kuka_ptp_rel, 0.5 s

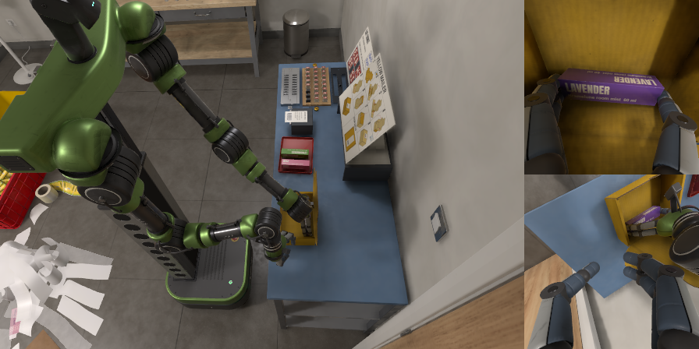R joints 0 -1 115 -20 -108 -74, 496 -213 1020, 31 31 -90, 25 88 40, 33, tips 0 -26 145, 12 24 146, -12 24 146. L joints -33 37 27 -37 -83 -43, 574 -5 835, 15 0 -99, 0 100 0, 126, tips 0 74 145, 12 -74 146, -12 -74 146. Torso joints 779. Base. Camera 525 -636 2155, -10 54 -83, 99 5 -9

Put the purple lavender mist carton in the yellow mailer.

R: GRIP(33.1)
L: PTP_REL {A1 0.20, A2 -0.08, A3 0.04, A4 -0.08, A5 0.15, A6 -0.12}
L: SET_thumb({thumb_x 0.0, thumb_y 13.2, thumb_z -3.8})
L: SET_index({index_x 0.0, index_y -12.7, index_z -4.7})
L: SET_middle({middle_x 0.0, middle_y -9.6, middle_z -3.8})
